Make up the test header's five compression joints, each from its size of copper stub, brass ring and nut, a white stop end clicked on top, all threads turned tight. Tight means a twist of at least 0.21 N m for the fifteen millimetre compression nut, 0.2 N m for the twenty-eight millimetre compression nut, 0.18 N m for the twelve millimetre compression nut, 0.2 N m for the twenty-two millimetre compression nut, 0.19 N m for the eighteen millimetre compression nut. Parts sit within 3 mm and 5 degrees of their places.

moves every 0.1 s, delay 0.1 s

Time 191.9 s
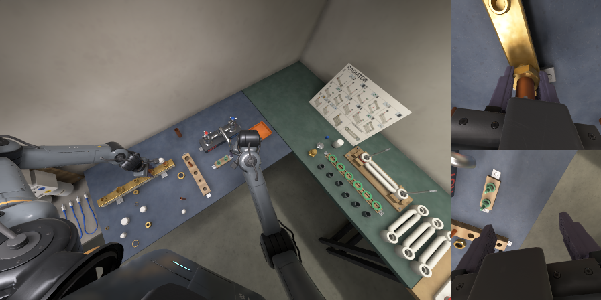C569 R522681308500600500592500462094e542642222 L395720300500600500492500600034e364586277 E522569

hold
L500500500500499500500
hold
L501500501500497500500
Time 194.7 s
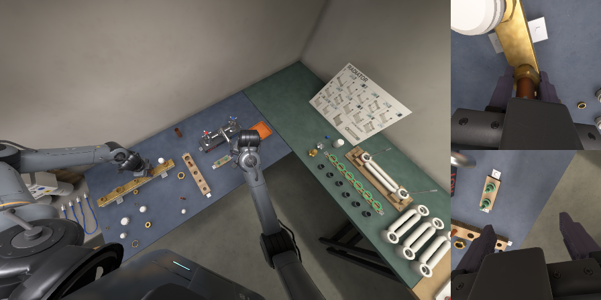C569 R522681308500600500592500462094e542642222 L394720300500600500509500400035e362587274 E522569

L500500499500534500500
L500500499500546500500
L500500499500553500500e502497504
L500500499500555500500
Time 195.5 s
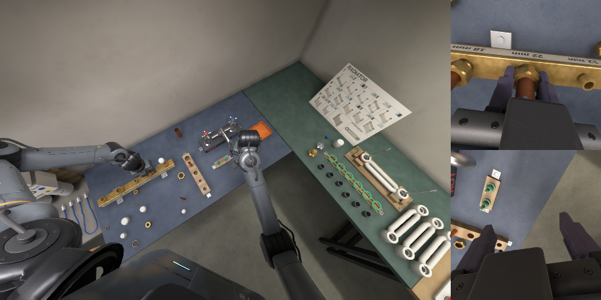C569 R522681308500600500592500462094e542642222 L394720300500600500407500463035e363587275 E522569

L500500499500556500500
L500500499500556500500
L500500499500556500500
L500500499500556500500
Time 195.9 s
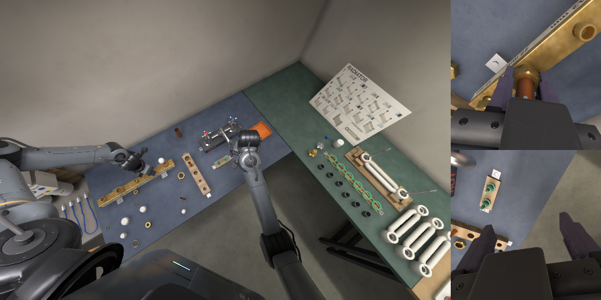C569 R522681308500600500592500462094e542642222 L394720300500600500411500545035e363586275 E522569

L500500499500554500500
L500500499500543500500e502498504
L500500499500530500500
L500500500500521500500
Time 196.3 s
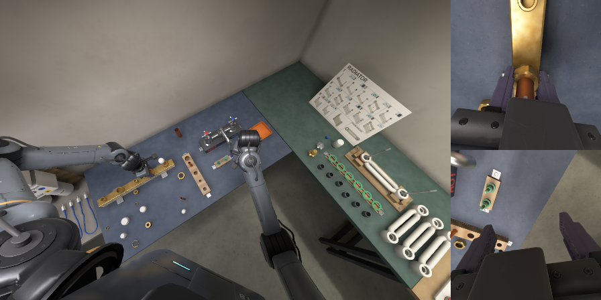C569 R522681308500600500592500462094e542642222 L394720300500600500467500594035e363586276 E522569

L501500500500516500500
L501500499500511500500
L501500499500507500500
L501500499500505500500
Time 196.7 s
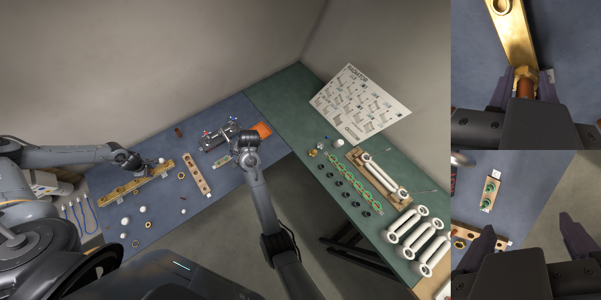C569 R522681308500600500592500462094e542642222 L394720300500600500490500600034e364586277 E522569

L501500499500505500500
L501500499500506500500
L500500500500500500500
hold
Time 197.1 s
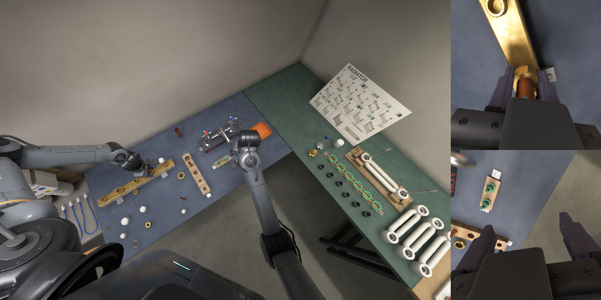C569 R522681308500600500592500462094e542642222 L394720300500600500496500600035e364586277 E522569

hold
hold
hold
L500500500500500500511
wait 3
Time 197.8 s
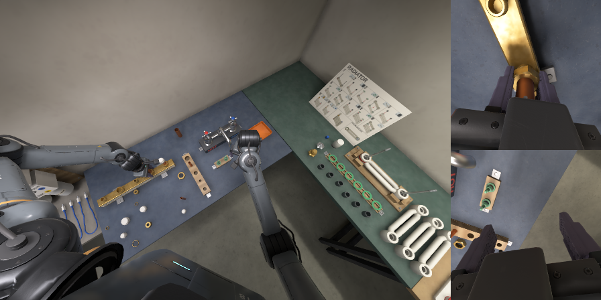C569 R522681308500600500592500462094e542642222 L394720300500600500494500600035e364586277 E522569

hold
L500494500
L500484500
L500469500
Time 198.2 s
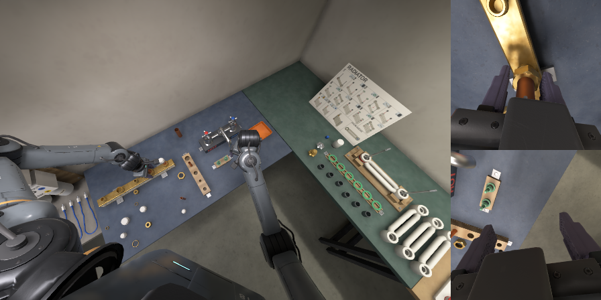C569 R522681308500600500592500462094e542642222 L394719300500600500495500600046e363585276 E522569

L500455500500499500504
L499454498500492500500
L498462494500481500500
L498476488499467500500
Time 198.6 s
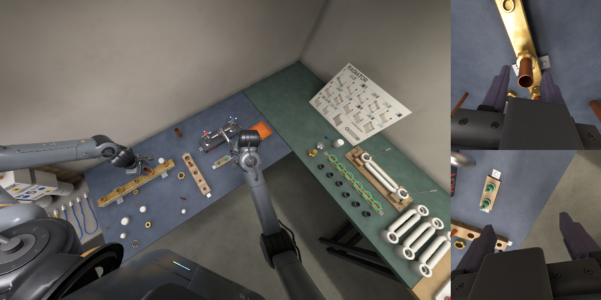C569 R522681308500600500592500462094e542642222 L394702300500600501489499599046e357575269 E522569

L498490485499455500500
L498499483500449500500
L498503483500447500500
L497505483500447500500
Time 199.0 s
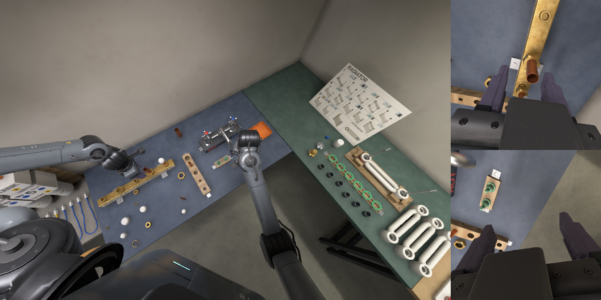C569 R522681308500600500592500462094e542642222 L393696294500600500434500575050e354570264 E522569

L497507483500447500500
L497509482500447500500
L497510482500448500500
L498511483500448500500
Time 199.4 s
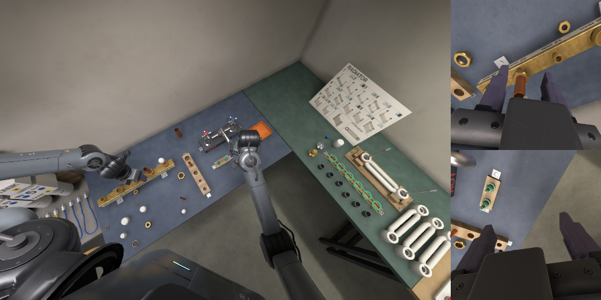C569 R522681308500600500592500462094e542642222 L392699286500600500400500503050e354569263 E522569

L498513483500447500500
L497513483500447500500
L497513483500447500500
L497513483500447500500
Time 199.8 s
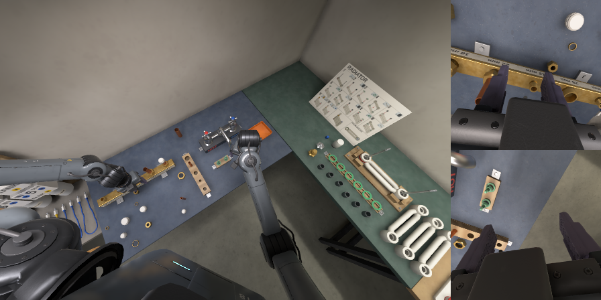C569 R522681308500600500592500462094e542642222 L391704279500600500428500431050e354570263 E522569

L498513483500447500500
L497513482500447500500
L497513482500447500500
L497513483500447500500
